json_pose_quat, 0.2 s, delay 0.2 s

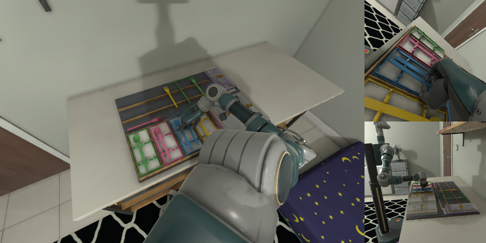R 286 -400 39, 8 8 -99, 55 82 11, 0, tips 18 35 106, 19 55 108, 6 44 65, -10 42 57, -22 42 52. Base. Head -56 55. Camera 91 -65 657, 32 -47 -82, -83 -56 0
{"arm": {"position": [0.286, -0.400, 0.039], "rotation": [0.027, 0.292, 0.955, 0.051], "gripper": 0.000, "thumb": [0.018, 0.035, 0.106], "index": [0.019, 0.055, 0.108], "middle": [0.006, 0.044, 0.065], "ring": [-0.010, 0.042, 0.057], "little": [-0.022, 0.042, 0.052]}, "base": [0.000, 0.000, 0.000], "head": [-0.972, 0.960]}

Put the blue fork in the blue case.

{"arm": {"position": [0.289, -0.400, 0.037], "rotation": [0.031, 0.276, 0.959, 0.051], "thumb": [0.018, 0.039, 0.104], "index": [0.020, 0.052, 0.106], "little": [-0.021, 0.042, 0.052]}, "head": [-0.970, 0.960]}
